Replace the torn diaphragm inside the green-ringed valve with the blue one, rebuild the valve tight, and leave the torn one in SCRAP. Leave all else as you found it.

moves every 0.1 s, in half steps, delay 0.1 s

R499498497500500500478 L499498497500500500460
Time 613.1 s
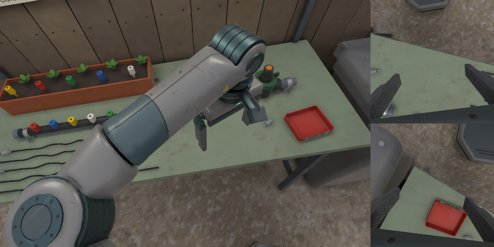C558 R629633330500600500414500450128e690526286 L515626318500600500414500450128e454571260

R495504497504500506500 L492498494500500500460
R487512500507500517500 L480498491500500500460
R479522501510500529500 L458498482500500500472
R474526503515500538500 L431498472
R470530503515500543500 L406498464
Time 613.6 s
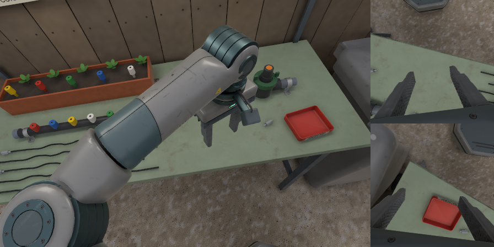C558 R626637331486599505414490450106e699533282 L509626316500600500414500450070e450572256

R467530504516500545500 L386498456
R464530505516500545500 L376498454
R463528504519500544500 L372500452
R460524505516500541500 L374500453
R460520505514500536500 L374500453
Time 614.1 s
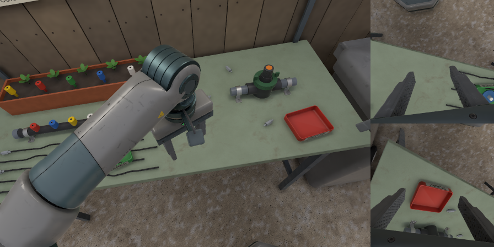C558 R619643332455588516421469447106e710547275 L484626307500600500414500450070e433574240

R446512507 L376498454
R428506508501500503500 L376498454e446506419
R423500508496500489500e486580584 L393498460e458502431
R439496506495500487500e492596574 L423500470
R458494504498500490500e496602556 L452498479
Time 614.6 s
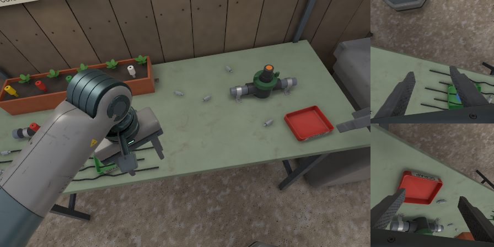C558 R605645334451586517423467446106e710560285 L460626299500600500414500450070e422575224

R470492503499500493500 L469496485
R473492500499500493500 L473496487
R473494500499500493500 L473498487
R472494502499502493500e473698551 L470500488
R474494503498502495500e458700551 L470500488
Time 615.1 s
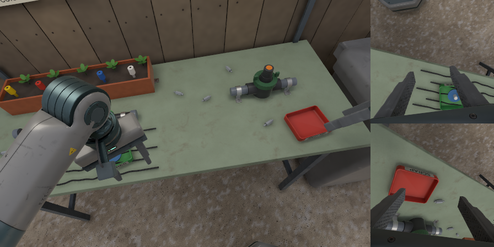C558 R599644335456589516421470447106e708586294 L454626296500600500414500450070e420576220

R474492503498502495500 L472498489
R466492502497500492500 L465498485
R453492502497500488500 L454498480
R440488505496500485500 L442500477
R435488507494500484500 L438500477
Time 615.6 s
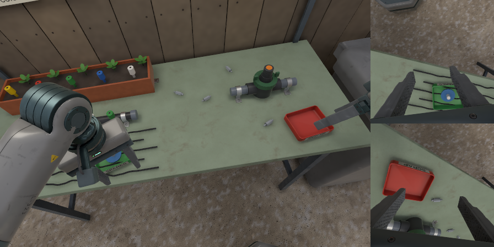C558 R591643336462591514419474448106e692615308 L446626293500600500414500450070e418576215

R425486509493500481500 L427500472
R407482509491500478500 L410498466
R388478511491498473500e305508606 L392498457
R377474512490498469500e308464601 L380498454
R374472513490498469500e324426586 L375504451
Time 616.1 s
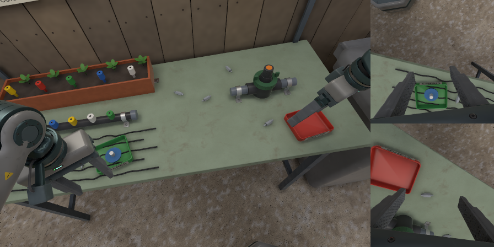C558 R571640339478597507415484449106e657620329 L427626287500600500414500450070e414578204

R379472513492500470500e345402570 L377510452
R390474512492500474500e364392553 L387526457
R406478511494502480500e390396536 L410548466
R428484508494502484500e416416522 L437564474
R450488507496500489500e441440512 L466570484
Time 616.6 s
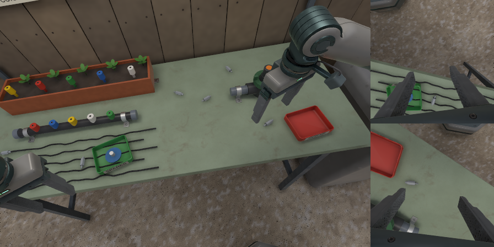C558 R548635341498600501414498450106e629599340 L404634278501600500414500450070e411581195

R471492504498500495500e466462506 L487562494
Re481484502 L499546497
L503528499
L504512500
hold
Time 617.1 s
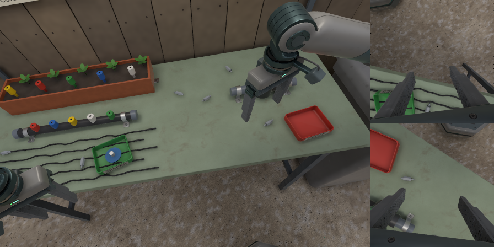C558 R545634342500600500414500450106e625595341 L402643278500600500413500450070e411586193

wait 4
L504496497
R504498497 L504494497
L504494497
hold
R503498499
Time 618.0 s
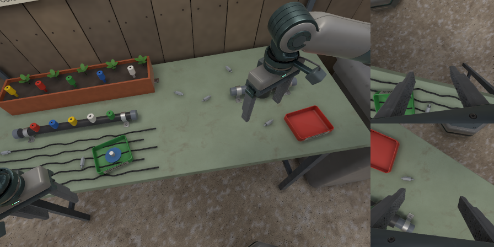C558 R545634342500600500414500450106e625595341 L403643278500600500414500450070e411585193

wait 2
R503498499 B502498500
B507490500
B516479500
L506498505500500500500 B525467500
B532458499
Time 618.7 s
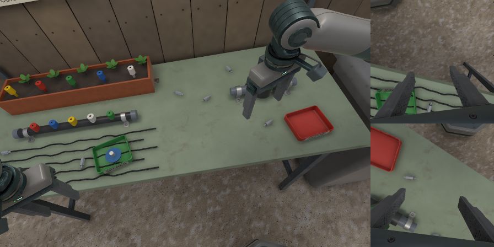C558 R547633347500600501414501450106e629595350 L405643283500600500414500450070e414585203

B536452499
B538451500
B538452500
B533457500
B527464499
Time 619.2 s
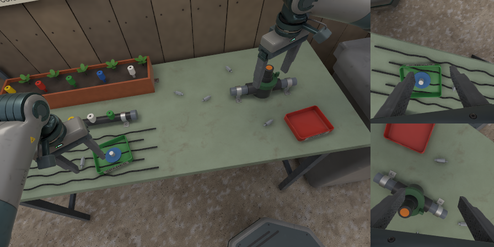C558 R560634377500600500413500450106e641595378 L418643313500600500413500450070e426586231

B520474499
B511486500
hold
hold
hold
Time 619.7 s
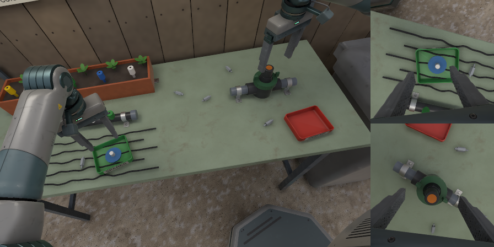C558 R565634388500600500413500450106e645595387 L422643324500600500413500450070e430585239

hold
hold
hold
hold
hold
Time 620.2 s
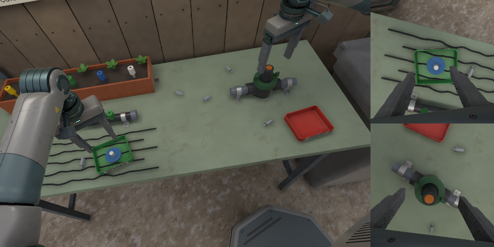C558 R564634388500600500413500450106e644595387 L422643324500600500413500450070e430586239

hold
hold
hold
R502502510 L501498507
R504508524e506486501 L498498513
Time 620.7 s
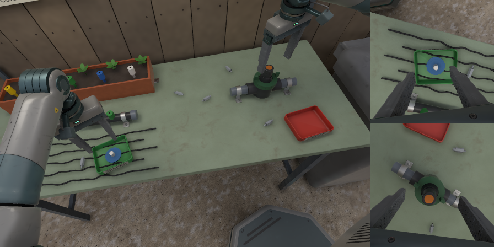C558 R564634388500600500413500450106e644595387 L422643324500600500413500450070e430586239

R505518549e511474501 L498506519
R507526574e511466501 L497518521
R507538588e509482500 L499540517
R507550588e500500500 L499558511
R507566565 L500564504
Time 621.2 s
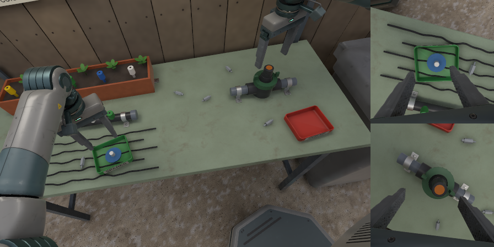C558 R565639400500600500413500450106e647590387 L421647328500600500413500450070e430588243

R503574539 L499554502
R504568515 L501540498
R501550503 L501526498
R494528488
R487510472
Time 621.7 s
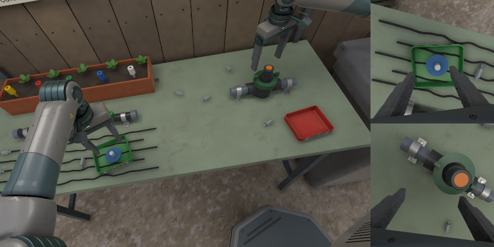C558 R565653407500600500413500450106e647596386 L421657328500600500413500450070e430592243

R490502447
R500498427
R531498413
R561496409
R593496427
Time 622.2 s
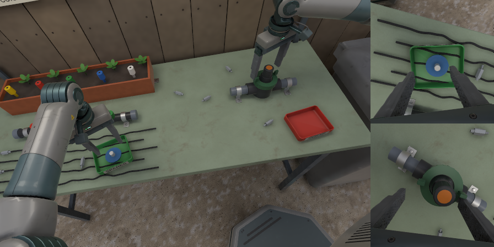C558 R565654395500600501413500450106e651598386 L420658328500600500413500450070e430592243

R611498453
R611498495e602494478
R597500533e588490478 L503498499
R565498569
R528498591
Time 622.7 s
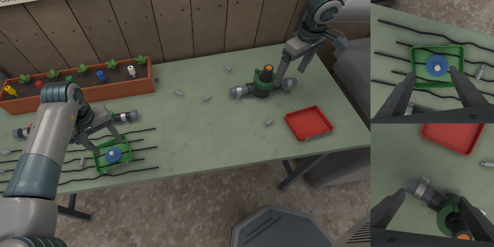C558 R586653391499600501413500450106e671597382 L421658328500600500413500450070e431592243

R480498601
R443498597
R409496574
R393496544
R393496502
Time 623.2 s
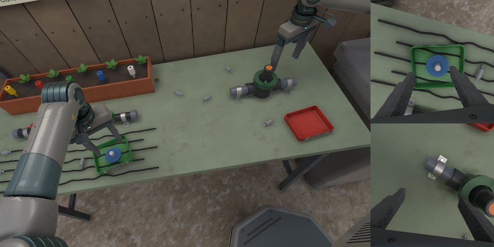C558 R578653410500600499414499450106e656597385 L421658328500600500413500450070e431592243

R406496464e415498511
R437496428
R472496405
R520498397
R561498400
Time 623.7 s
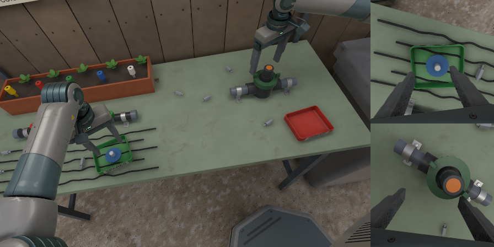C558 R563653400500600501413501450106e648597386 L421658328500600500413500450070e430592243

R594498423
R612498451
R612498493
R598498531e588492478
R566498567
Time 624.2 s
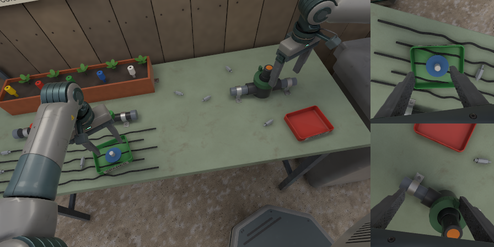C558 R582653389499600501413500450106e668598382 L421658328500600500413500450070e430592243

R529498592498500499500
R485498601
R446498598
R413498576
R394498547
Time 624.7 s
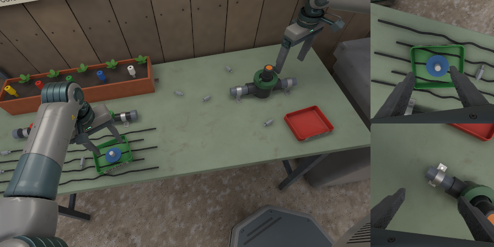C558 R583653407500600499414499450106e662597384 L421658328500600500413500450070e431592243

R392496504e392496517
R403496467e408496512
R434494429
R470496406
R519498396
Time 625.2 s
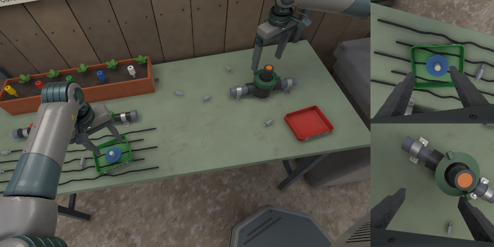C558 R564652404500600500413500450106e646597386 L421658328500600500413500450070e430592243

R557498399
R592498422
R610498451
R613498492
R600498528e588494478
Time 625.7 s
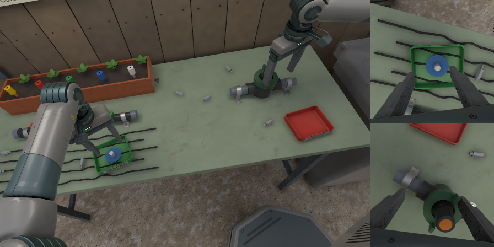C558 R577652388499600501413500450106e664598383 L421658328500600500413500450070e430592243

R569498564e551488487
R533498589
R488498600
R448498599
R415498577
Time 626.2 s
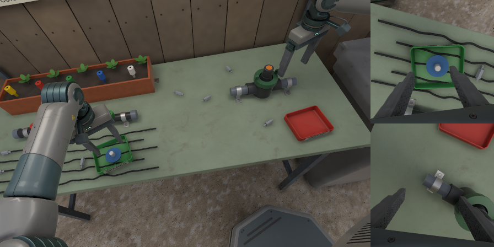C558 R586652403500600499413499450106e666597383 L421658328500600500413500450070e431592243

R393496549
R390496507
R402496469
R435496431e446502505
R471496408e484502501
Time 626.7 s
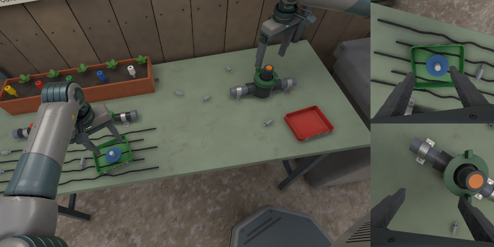C558 R566652408500600499413500450106e646597386 L421658328500600500413500450070e430592243

R509496407
R533498416
R544500441
R540498463
R521488484
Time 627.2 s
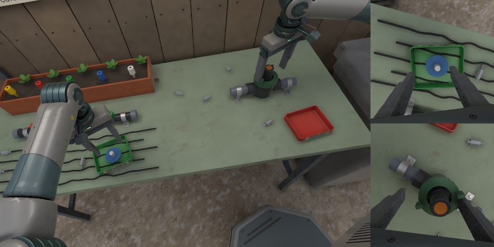C558 R568652392500600501413500450106e653598386 L421658328500600500413500450070e430592243

R501478498
R481474507
R469474510498500499460
R466484506500500500460
R471492501500500500475
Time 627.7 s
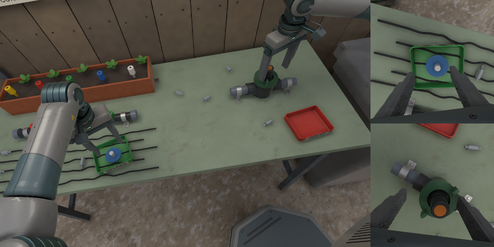C558 R566648392500600500413500450070e649596386 L421658328500600500413500450070e430592243

R483498499
hold
hold
hold
hold
hold
